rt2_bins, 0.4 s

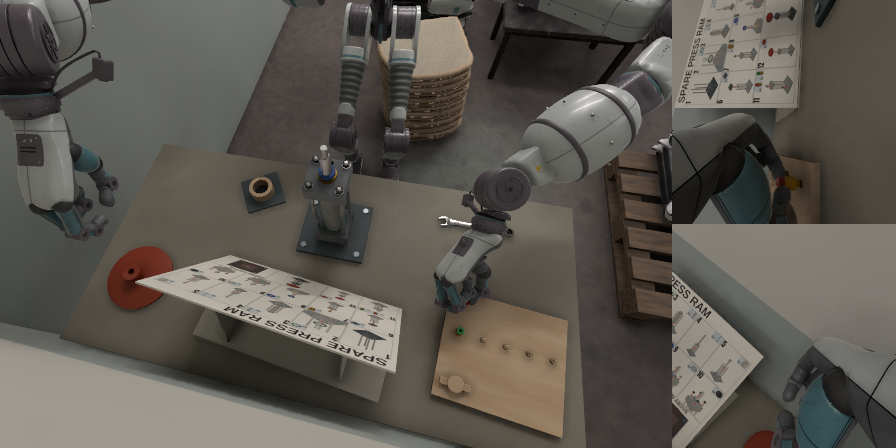R 871 -353 304, 0 0 -100, 100 8 0, 4, tips 24 41 134, 27 76 136, 9 55 92. L 868 285 35, 60 37 -70, -61 78 -11, 1, tips 24 -41 133, 27 -70 134, 9 -54 80. Base. Camera 1070 88 789, -42 -13 -90, -16 98 -6

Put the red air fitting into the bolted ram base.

0 128 128 128 128 128 128 246 128 128 128 128 128 128 128 128 128 106 112 148 128 128 115 255 128 128 128 128 128 128 128 126 128 128 128 128
